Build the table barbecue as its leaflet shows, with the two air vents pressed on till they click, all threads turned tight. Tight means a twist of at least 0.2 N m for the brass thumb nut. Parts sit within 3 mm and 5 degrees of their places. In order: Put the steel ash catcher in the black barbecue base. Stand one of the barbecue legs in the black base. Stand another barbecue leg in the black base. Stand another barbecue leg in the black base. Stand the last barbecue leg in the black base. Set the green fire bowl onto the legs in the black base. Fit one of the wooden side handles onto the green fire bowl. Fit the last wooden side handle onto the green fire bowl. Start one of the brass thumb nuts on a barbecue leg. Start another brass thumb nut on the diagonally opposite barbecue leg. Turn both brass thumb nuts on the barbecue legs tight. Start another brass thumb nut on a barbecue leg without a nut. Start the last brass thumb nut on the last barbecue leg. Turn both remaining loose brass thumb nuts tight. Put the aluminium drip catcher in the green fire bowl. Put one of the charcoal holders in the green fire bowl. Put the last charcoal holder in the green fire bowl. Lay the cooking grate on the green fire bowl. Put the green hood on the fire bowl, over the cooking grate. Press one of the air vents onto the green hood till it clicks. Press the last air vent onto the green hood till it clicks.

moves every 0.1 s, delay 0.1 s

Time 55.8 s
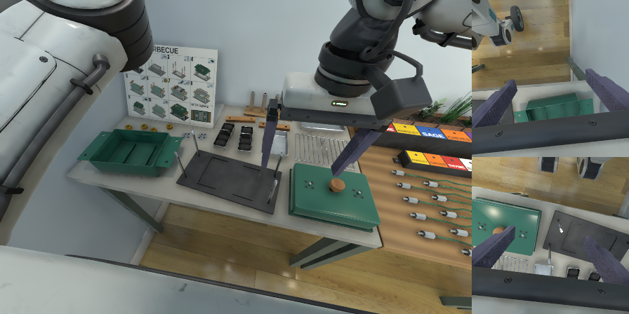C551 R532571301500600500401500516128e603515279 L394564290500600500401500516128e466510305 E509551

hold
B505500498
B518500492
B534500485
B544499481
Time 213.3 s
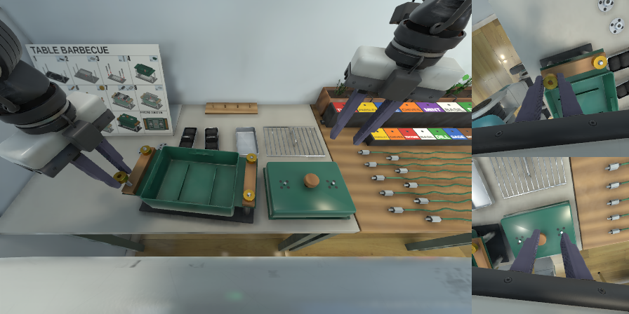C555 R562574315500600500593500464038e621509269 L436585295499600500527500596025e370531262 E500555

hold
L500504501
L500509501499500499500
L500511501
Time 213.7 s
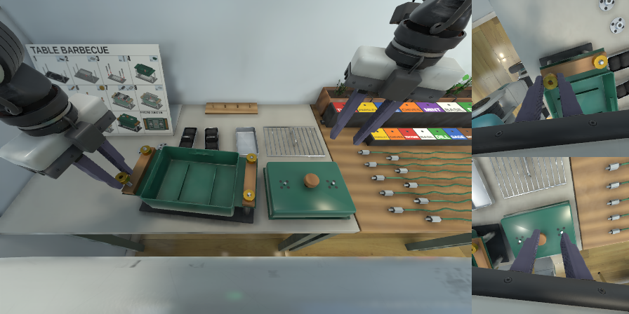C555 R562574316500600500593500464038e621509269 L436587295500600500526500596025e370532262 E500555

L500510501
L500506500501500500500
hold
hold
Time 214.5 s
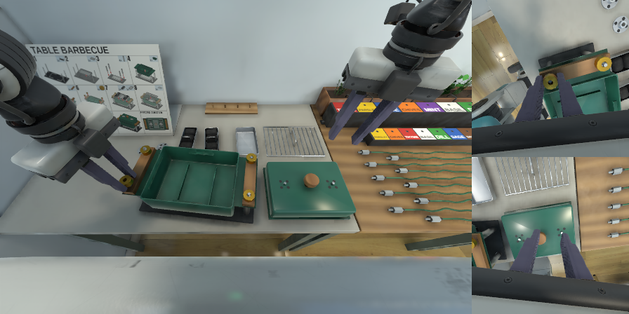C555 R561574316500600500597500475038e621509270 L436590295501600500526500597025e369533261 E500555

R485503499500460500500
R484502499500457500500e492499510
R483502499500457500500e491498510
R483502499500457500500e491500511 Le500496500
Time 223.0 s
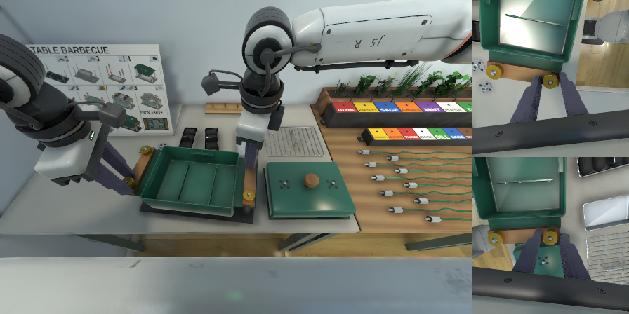C555 R511592313501600500518500598034e584517300 L436592295500600500531500405034e370535262 E500555

R500500500500441500500 L500500500500440500500
R500500499500440500500 L500500500500441500500
R500501500500441500500 L500500500500441500500
R500500500500441500500 L500500500500441500500
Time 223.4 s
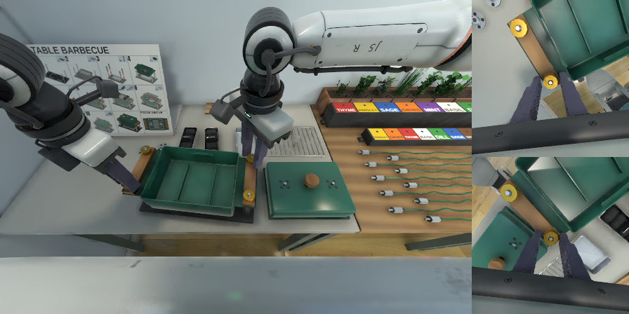C555 R510592312500600500434500575034e584520301 L436592295500600500594500465034e370534262 E500555

R500500500500441500500e499504501 L500500500500441500500e501497498
R500500500500440500500 L500500500500440500500
R500500500500440500500 L500500500500440500500
R500500500500441499500 L500500500500441500500
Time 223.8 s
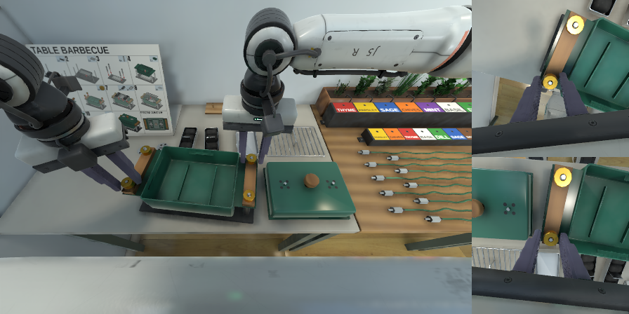C555 R510592313500600500400500496034e585523301 L436592295500600500586500552034e370533261 E500555

R500500500500445499487 L500500500500445501487
R500500500500466500500 L500500500500466500500
R500500500500488500500 L500500500500488500500
R500500500
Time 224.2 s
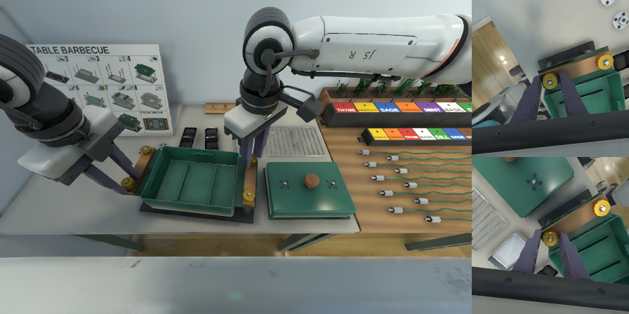C555 R510592313500600500429500430033e585525301 L436592295500600500529500596034e370534261 E500555

hold
hold
R500500500500500500494 L500500500500500500494
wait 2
R500500500500525500500e500494499 L500500501500525500500e500497500
R500500500500550500500 L500500501500550500500
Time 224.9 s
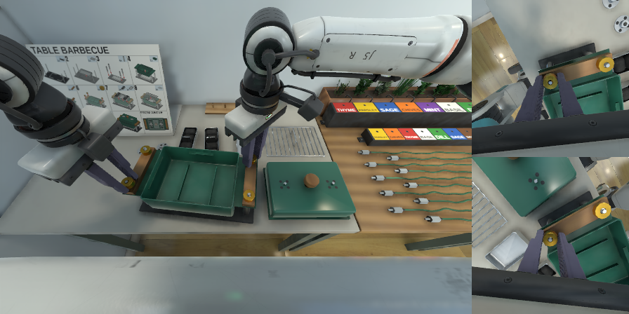C555 R510592312500600500430500428026e585525302 L436592295500600500527500596026e370534261 E500555

R500500500500559500500 L500500500500558500500
R501500501500559500500 L500500500500559500500
R501500501500559500500 L500500500500560500500
R501500501500560500500e499492499 L500500500500560500500e501499499
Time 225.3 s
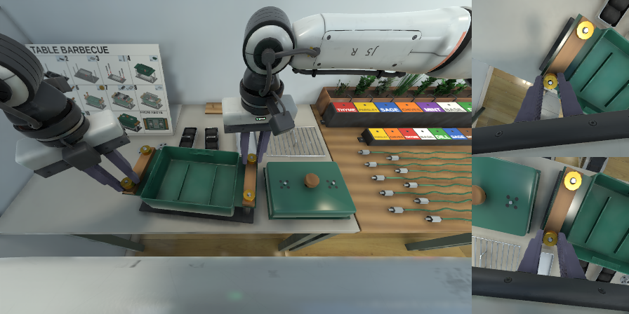C555 R510592312500600500400500501026e584523301 L436592295500600500588500547026e370534261 E500555

R501500501500560500500 L500500500500559500500
R501500501500559500500 L500500500500559500500
R502500500500559500500 L500500500500560500500
R502500500500560500500e500491498 L500500500500560500500
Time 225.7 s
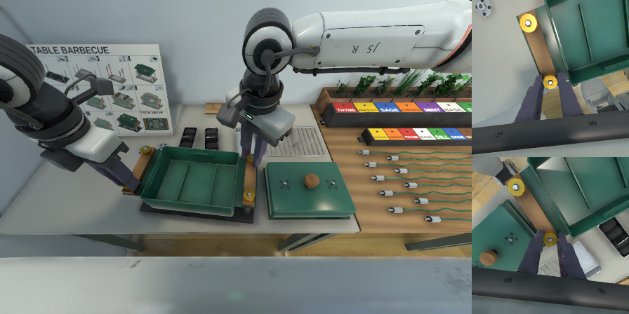C555 R510592313500600500439500579026e584520301 L436592295500600500592500460026e370534262 E500555

R502500500500560499500 L500500500500559500500
R502500500500559499500 L500500500500559500500e500500500
R502500500500559499500 L500500500500559500500
R502500499500560499500 L500500501500560500500
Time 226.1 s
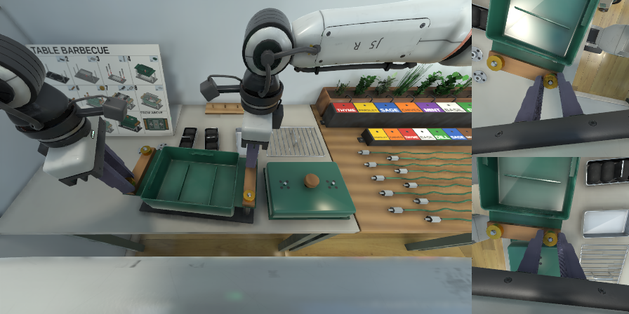C555 R510592313500600500523500597026e584517300 L437592295500600500526500403026e370535262 E500555

R502500499500560500500e499490497 L500500501500560500500
R502500499499559500500 L500500501500559500500e499498500
R502500499499559500500 L500500501500559500500
R501500499499560500500 L500500501500559500500
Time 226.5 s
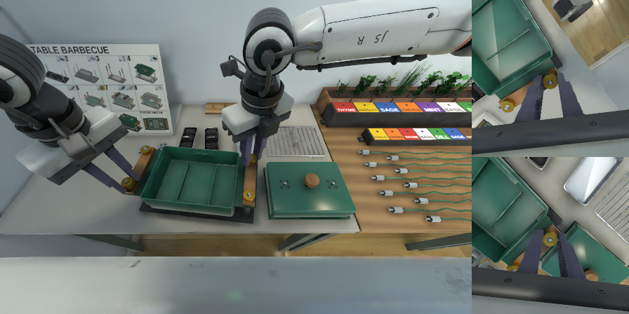C555 R510592313500600501591500542026e583513299 L437592295500600500441500420026e370535262 E500555

R501500499499560499500 L500500501500559500500
R501500499499559500500e495489497 L500500501500560500500
R501500499500559500500 L500500501500560500500
R501500499500559500500 L500500501500559500500e499499500
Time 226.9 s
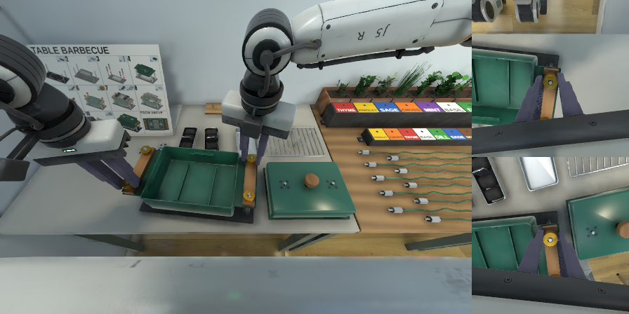C555 R510592313500600500589500455026e582509298 L436592295500600500400500496026e370536262 E500555

R501500499500560500500 L500500501500559500500
R500500499500556500510 L500500501500556499510
R500500499499534500508 L500500501500535499508
R500500499499512500500 L500500501501512500500
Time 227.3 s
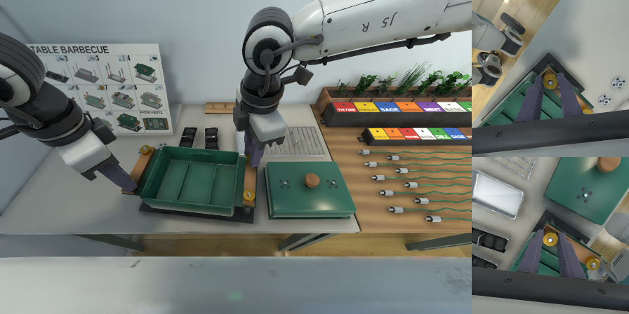C555 R510592313500600501523501403026e581504296 L436592295500600499433500574026e370536262 E500555

hold
hold
hold
R500500501500496500500 L500500500500496500500
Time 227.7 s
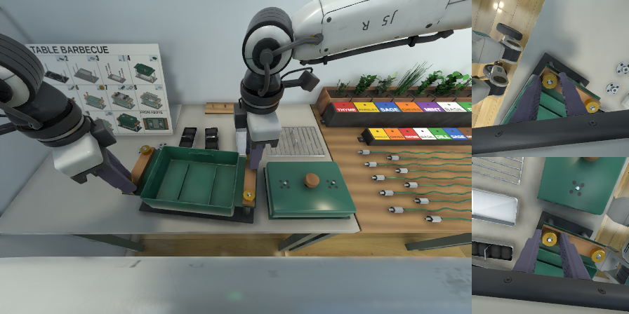C555 R510592312500600500512500401034e581503296 L436592295500600500441500581034e370536262 E500555

R500500501500475500500e500502501 L500500500500475500500
R500500500500452500500 L500500500500453500500
R500500500500442500500 L500500500500443500500
R500501500500441500500 L501500500500441500500e499497500
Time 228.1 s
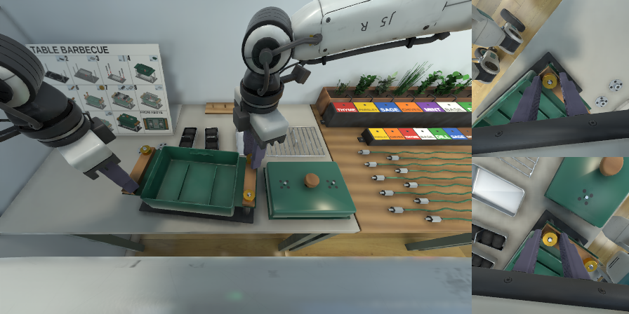C555 R510592313500600500547500412034e581505297 L436592295500600500416500555034e370536262 E500555

R500500500501441500500 L501500500500440500500
R500500500501441500500 L500500500500440500500
R500501500500441500500 L500500500500441499500
R500500500500441500500 L500500500500441499500e498497498
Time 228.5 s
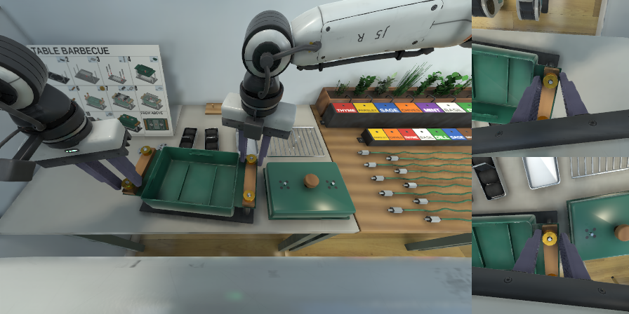C555 R510593313500600500598500482034e582510299 L436593295499600500405499469034e370536262 E500555

R500500500500440500500 L500500500500440500500
R500500500500440500500e502506501 L500500500500440500500
R500500501500441500500 L500500500500441500500
R500500500500441500500 L500500500500441500500
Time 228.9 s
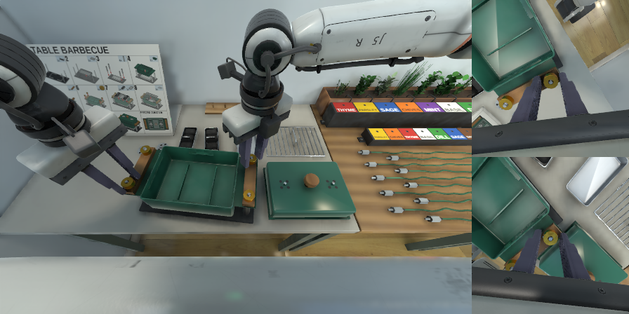C555 R510592312500600500575500566034e583514299 L436592295500600500465500406034e370535262 E500555

R500500500500441500500 L500500500500441500500
R500500500500441500500 L500500500500441500500e499497499
R500500500500440500500 L500500500500440500500
R500500500500440500500 L500500500500440500500
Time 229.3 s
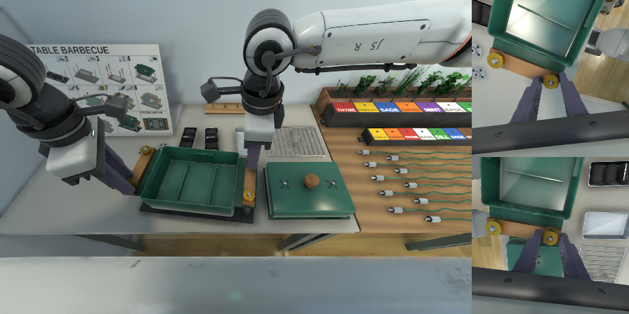C555 R510593313500600500496500600034e584518300 L436593295500600500551500414034e370535262 E500555

R500501500500441499500 L500500500500441500500
R500500500500441500500 L500500500500441500500
R500500499500441500500e501505500 L500500500500441500500e500496499
R500500500500441500500 L500500500500440500500
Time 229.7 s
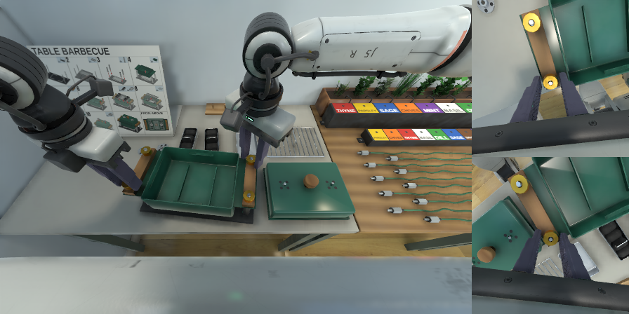C555 R510593313500600500419500559034e585522301 L436593295500600500599500487034e370535262 E500555

R500500500500440500500 L500499500500440500500
R500500500500440500500 L500500500500441500500
R500500500500441499500 L500501500500441501500
R500500500500445499487e498502501 L500500500500445500487
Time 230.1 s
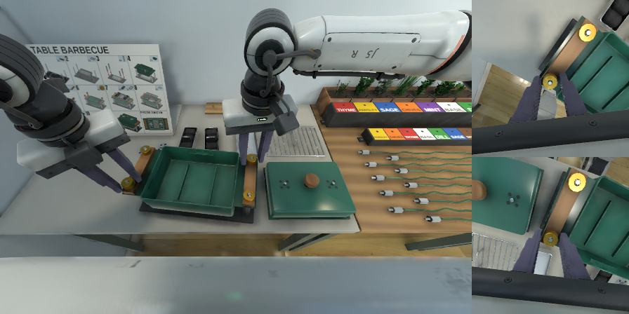C555 R510592312500600500404500474034e585524301 L436592295500600500572500569034e370534261 E500555

R500500500500465500500 L500500500500465500500
hold
hold
R500500501500500500500 L500500501500500500500
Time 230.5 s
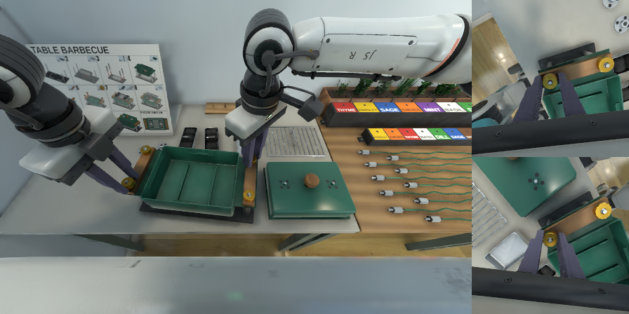C555 R510592312500600500430500428025e585525301 L436592295500600500527500596025e370534262 E500555

R500500501500500500495
R500500501500504500500 L500500501500504500495
R500500501500525500500 L500500501500525500500e499498499
R500500501500548500500 L500500501500547500500
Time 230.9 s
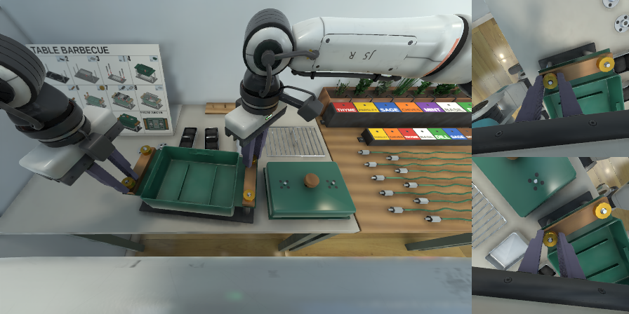C555 R510592313500600500429500430025e585525302 L436592295500600500529500596025e370534262 E500555

R500500501500558500500 L500500501500557500500
R500500501500560500500 L500500501500559500500
R501500501500560500500e501491498 L500500501500560500500e499499500
R501500501500560500500 L500500501500560500500
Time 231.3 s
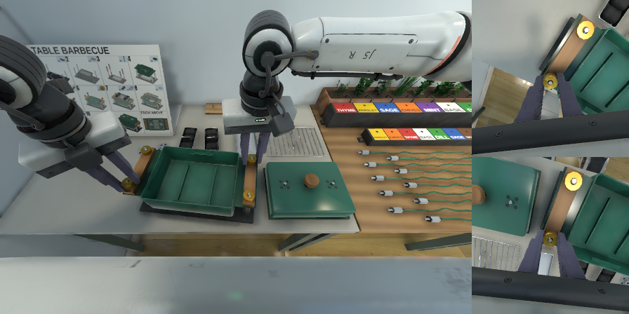C555 R510593312500600500400500501025e584524301 L436592295500600500588500547025e370534262 E500555

R501500501500560500500 L500500500500559500500
R502500501500560500500 L500500500500559500500
R502500501500560499500 L500500501500560500500
R502500501500560499500e500490498 L500500501500560500500e500499500
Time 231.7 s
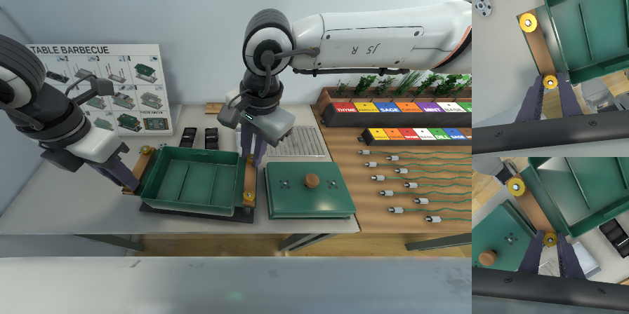C555 R510592312500600500438500579025e584520301 L436592295500600500592500460025e370534262 E500555

R502500500500561499500 L500500501500559500500
R502500500500561499500 L500500501500559500500
R502500500500560499500 L500500501500560500500
R502500499500560499500 L500500501500560500500
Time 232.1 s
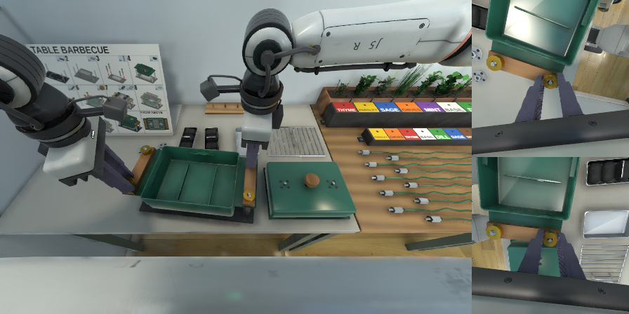C555 R510592313500600500523500597025e584517300 L436592295500600500526500403025e370535262 E500555

R502500499500560499500e499490498 L500500501500559500500e500499500
R502500499499560500500 L500500501500559500500
R502500499499560500500 L500500501500559500500
R502500498499560500500e497488497 L500500501500559500500
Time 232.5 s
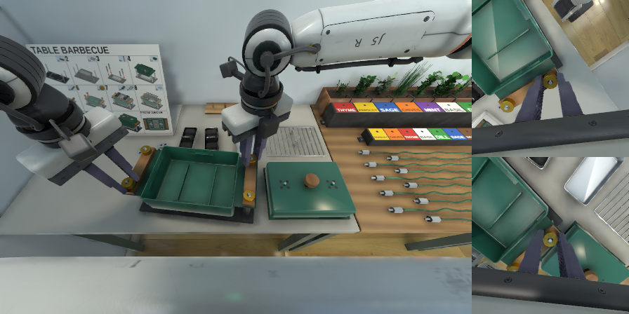C555 R510592313500600501590500543025e583514300 L436592295500600500441500419025e370535262 E500555

R501500498499560499500 L500500501500560500500
R501500498499560500500 L500500501500560500500
R501500498499560500500 L500500501500559500500e499498500
R501500499499560500500 L500500501500559500500
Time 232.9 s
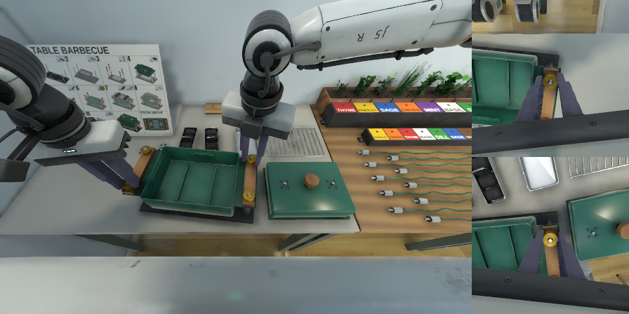C555 R510593313500600500590500456025e582509298 L436593295500600500400500496025e370536262 E500555

R500500499499560500500 L500500501500559500500
R500500499500556500510e494486496 L500500501500556500510
R500500499500534499509 L500500501500535500509
R500500499499512500500
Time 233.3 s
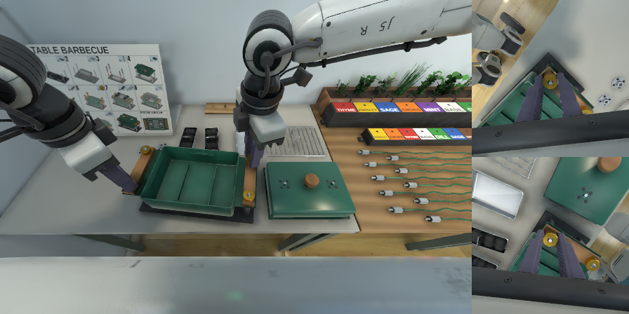C555 R510593313500600501523501403025e581504297 L436592295500600500433500574025e370536262 E500555

L500500501500502500500
R500500500500500500500
hold
hold
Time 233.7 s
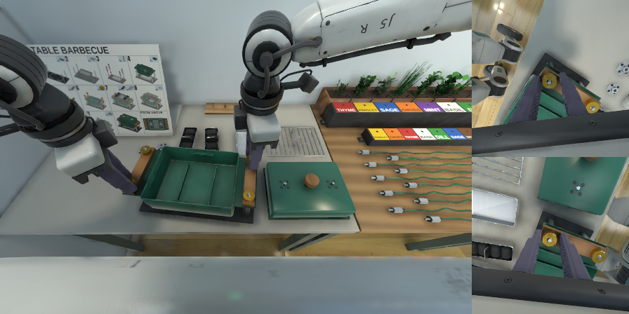C555 R510593312500600500512500401034e580503296 L436592296500600500442500581034e370536262 E500555

hold
R500500501500477500500 L500500499500475500500
R500500501500454500500 L500500499500450500500
R500500500500446500500 L500500500500441500500
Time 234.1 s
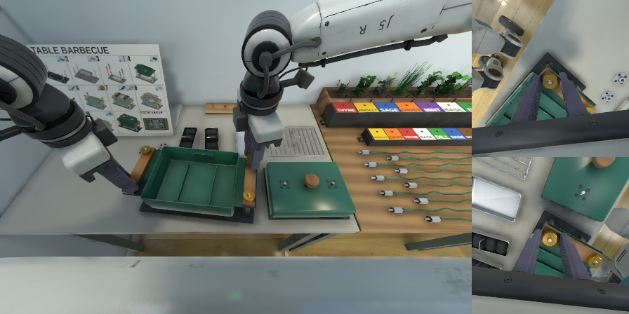C555 R510593313500600500535500406034e581504297 L436592295500600500423500564034e370536262 E500555

R500500500500446500500 L500500500500441500500e499497499
R500500500500446500500 L500500500500440500500
R500500500500446500500 L500500500500440500500
R500500500500445500500 L500500501500441500500
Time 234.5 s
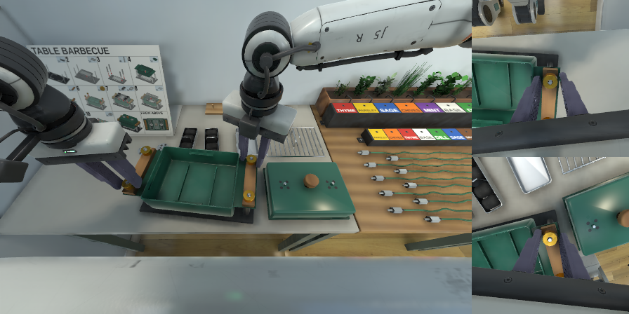C555 R510593313500600500592500462034e582510299 L436593295500600500402500479034e370536262 E500555

R500500500500445500500 L500500500500441500500
R500500500500446500500e502506501 L500500500500440500500e499496499
R500500500500446500500 L500500500500440500500
R500500500500446500500 L500500500500441500500
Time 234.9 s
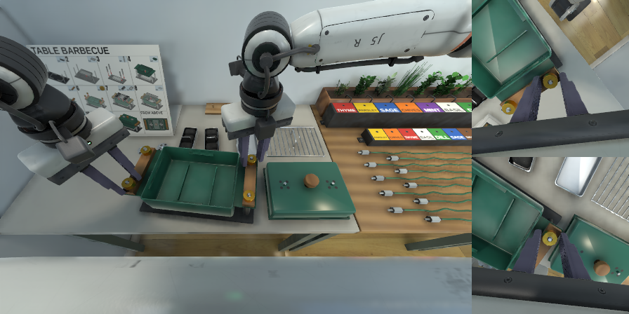C555 R510593313501600500591500542034e583513299 L436593295500600500455500411034e370535262 E500555

R500500500500446500500 L500500500500441500500
R500500500500445500500 L500500500500441500500
R500500500500445500500 L500500500500441500500
R500501500500446500500e501506501 L500500500500440500500e500496501
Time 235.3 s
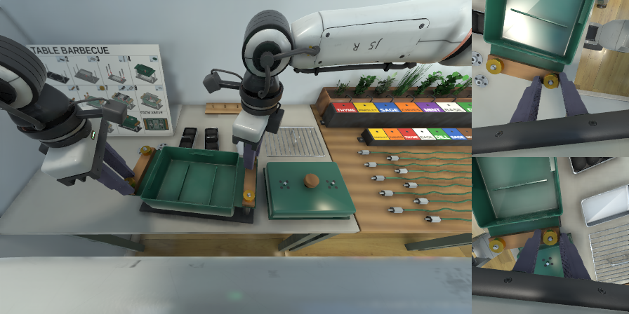C555 R510593313501600500531500595034e584517300 L436593295500600500541500409034e370535262 E500555

R500500500500446500500 L500500500500440500500
R500500500500446500500 L500500500500441500500
R500500500500446500500 L500500500500441500500
R500500500500445500500e501503500 L500500500500441501500
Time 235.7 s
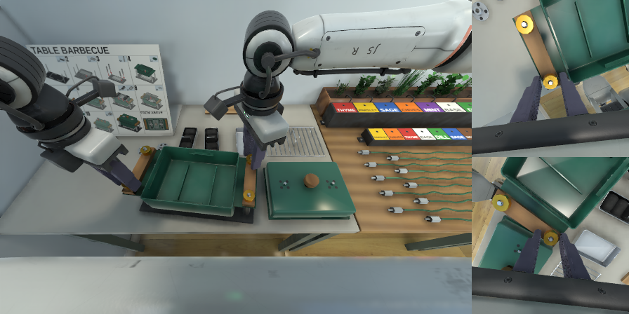C555 R510593313500600500452500588034e584520301 L436593295501600500597499476034e370534261 E500555

R500500500500445500500 L500500500500441501500e501497500
R500500500500446500500 L500500500500440500500
R500500500500446499500 L500500500500440500500
R500500500500446499500 L500500500500441500500
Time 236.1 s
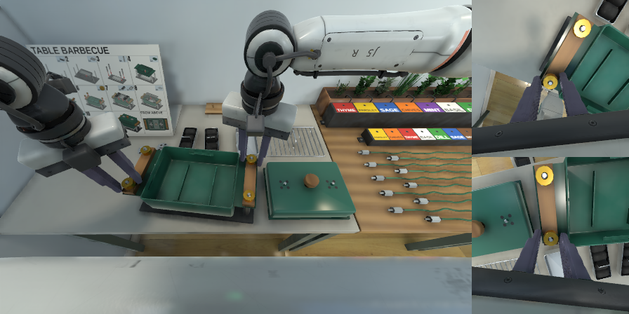C555 R510593313500600500403500524034e585522301 L436593295500600500579500561034e370534261 E500555

R500500500500449500487 L500500500500445500487
R500500500500468500500 L500500500500465500500
R500500500500489500500
hold
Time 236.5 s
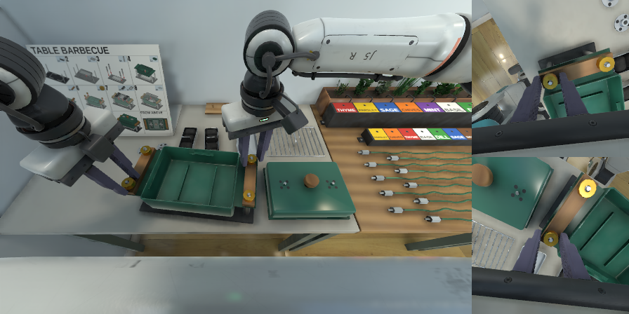C555 R510593313500600500406500466026e585524301 L436593295500600500527500596032e370534261 E500555

L500500501500500500500
hold
R501500500500504500495 L500500500500504500494e501497500
R501500500500523500500 L500500500500525500500e501497500
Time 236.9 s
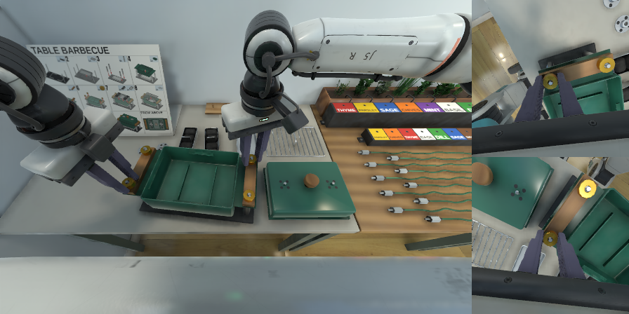C555 R510593313500600500406500466025e585524301 L436593295500600500527500596026e370534261 E500555

R501500500500543500500 L500500500500547500500
R501500500500553500500e499493499 L500500500500557500500
R501500500500555500500 L500500500500559500500
R501500500500555500500 L500500500500560500500
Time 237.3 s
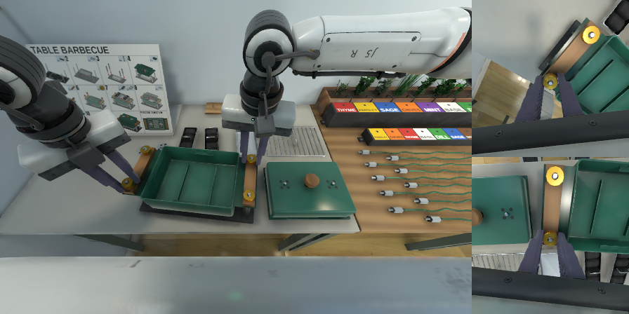C555 R510593312500600500404500528025e585523301 L436593295500600500582500557026e370534261 E500555

R501500500500555500500 L500500500500560500500
R501500500500556500500e499494499 L500500500500559500500e500499500
R501500500500556500500 L500500500500559500500
R502500500500555500500e500492498 L500500500500560500500
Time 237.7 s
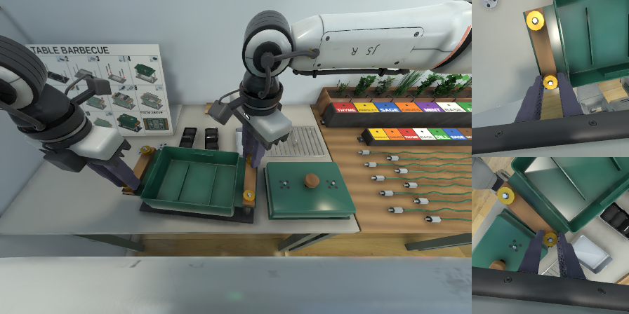C555 R510593313500600500456500590025e584520301 L436593295500600500596500471026e370534262 E500555

R502500500500555500500 L500500500500560500500
R502500500499555500500 L500500500500559500500
R502501500499555500500 L500500500500559500500e499500499
R502501500500555499500 L500500500500560500500
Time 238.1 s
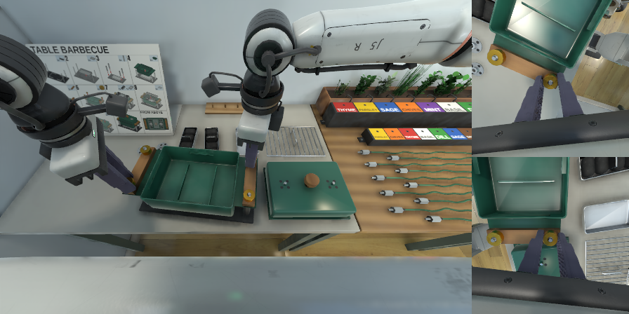C555 R510592313499600500535500594025e584517300 L437592295500600500537500407026e370535262 E500555

R502501499500555499500e497489498 L500500500500560500500
R501501499499556499500 L500500501500559500500
R501501499499556499500 L500500501500559500500
R501501499500555500500 L500500501500559500500e499497500
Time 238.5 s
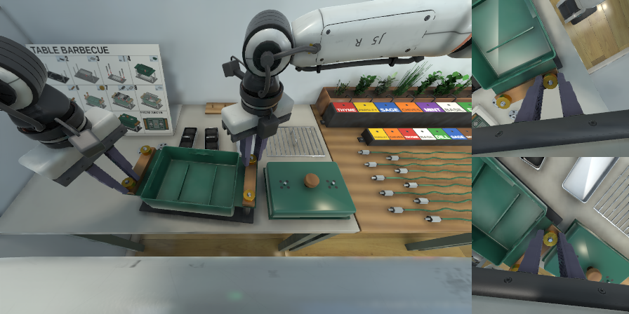C555 R510592313500600500593500537025e583514300 L436593295500600500450500413026e370535262 E500555

R501501499500555500500 L500500501500560500500
R501501499499555500500 L500500501500560500500
R501501499499555500500 L500500501500559500500
R501501499500555500500e496488497 L500500501500559500500
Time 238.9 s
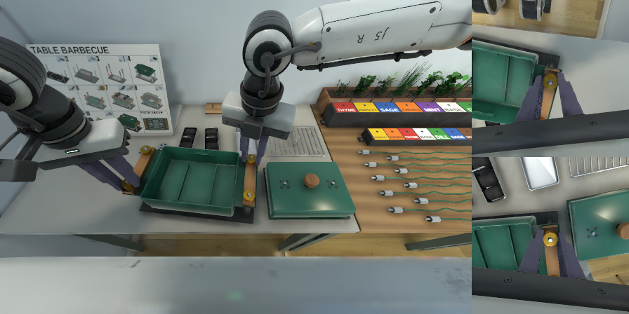C555 R510593313500600500590500457025e583511299 L436593295500600500401500485026e370535262 E500555

R501501499500554499500 L500500501500560500500
R501501499499554500500 L500500501500560500500
R501501499499551500510 L500500501500555500510
R501501499500532499509 L500500501500534500508
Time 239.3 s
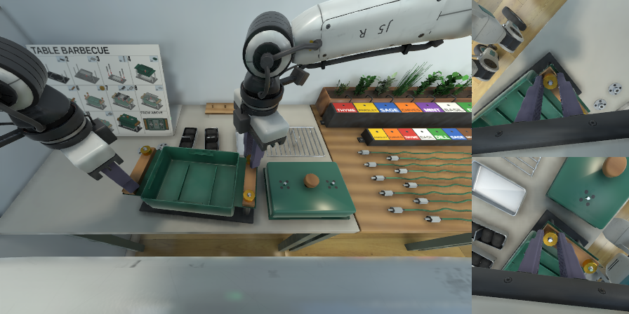C555 R510593313499600500531500405025e582506297 L436593295500600500426500568026e370536262 E500555

R501501500500511499500 L500500501500512500500
hold
R499499500499496500500 L501500500500496500500
R499499500500477500500 L500500500500475500500e500497500
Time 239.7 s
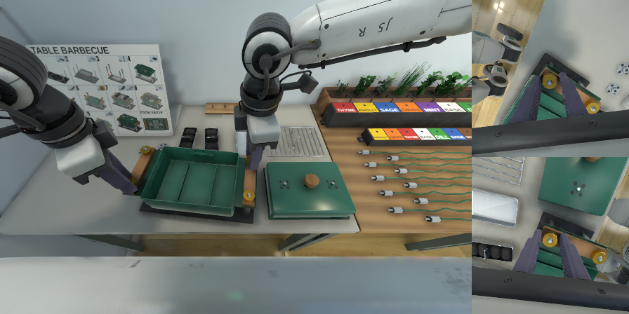C555 R511593313500600500513500401034e581505297 L436593295500600500441500581034e370537262 E500555

R500500500500457500500 L500500500500453500500
R501500500500447500500 L500500500500443500500
R500500500500446500500 L500501499500441500500
R499500500500446500500e502508502 L500500500500440500500e499497499
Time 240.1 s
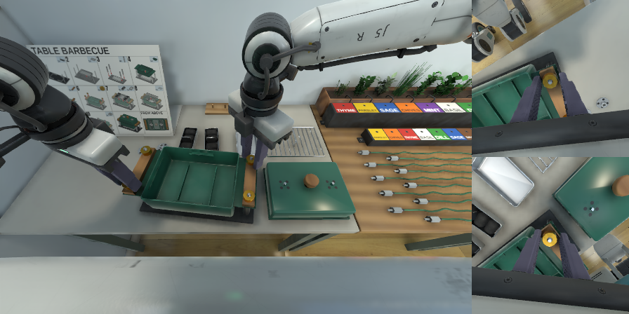C555 R510593313500600500570500428034e582508298 L436593295500600500403500524034e370537262 E500555

R500500500500445500500 L500500500500440500500
R500500500500445500500 L500500500500440500500
R500501500500446500500 L500500499500441500500
R500500500500446500500 L500500500500441500500
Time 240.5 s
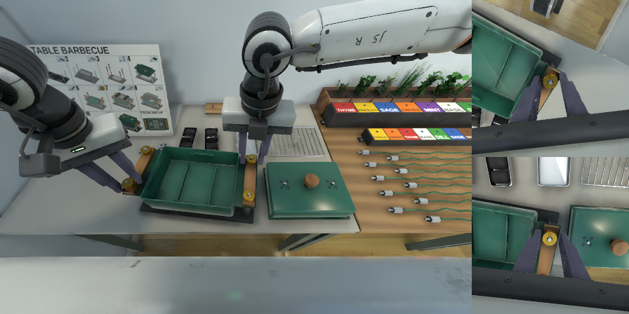C555 R510593313500600500600500502034e583512299 L436593295500600500421500439034e370536262 E500555

R500500500500446500500e502506501 L500500500500441500500e499496499
R500500500500446500500 L500500500500441500500
R500500500500445500500 L500500500500440500500
R500500500500445500500 L500500500500440500500
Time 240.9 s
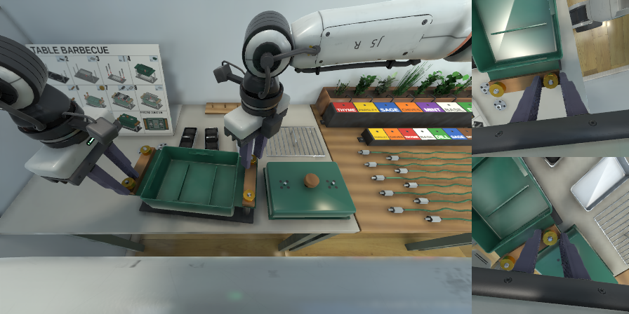C555 R510593313500600500567500575034e584515300 L436593295500600500498500400034e370535262 E500555

R500500500500446500500 L500500500500441500500
R500500500500446500500e500505501 L500500500500441500500
R500500500500446500500 L500500500501440500500
R500500500500446500500 L500500500501440500500e499496499
